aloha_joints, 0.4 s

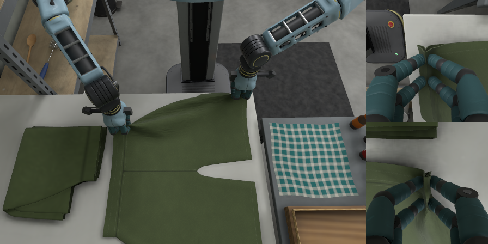R joints 104 48 -124 86 -80 69 35, 525 -327 56, 0 0 -100, -100 1 0, 2, tips 18 -10 131, 19 8 132, -19 7 132, -19 -10 132. L joints 107 34 -124 113 -85 61 72, 411 83 62, -1 0 -100, 100 -2 -1, 0, tips 18 7 132, 19 -9 132, -19 -8 132, -19 9 132. Torso joints 672. Base. Camera 845 -123 790, -41 0 -91, 2 100 0
[1.868, 0.596, -2.166, 1.971, -1.483, 1.062, 1.261, 0.00, 0.018, 0.007, 0.132, 0.019, -0.009, 0.132, -0.019, -0.008, 0.132, -0.019, 0.009, 0.132, 1.821, 0.832, -2.166, 1.508, -1.398, 1.196, 0.606, 0.02, 0.018, -0.010, 0.131, 0.019, 0.008, 0.132, -0.019, 0.007, 0.132, -0.019, -0.010, 0.132, 0.672, 0.000, 0.000, 0.000]

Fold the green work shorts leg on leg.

[1.913, 0.630, -2.149, 2.036, -1.464, 1.093, 1.284, 0.00, 0.019, -0.024, 0.111, 0.019, 0.034, 0.097, -0.019, 0.034, 0.097, -0.019, -0.033, 0.098, 1.863, 0.889, -2.170, 1.604, -1.421, 1.219, 0.645, 0.00, 0.018, 0.019, 0.112, 0.019, -0.034, 0.096, -0.019, -0.033, 0.097, -0.019, 0.032, 0.098, 0.672, 0.000, 0.000, 0.000]
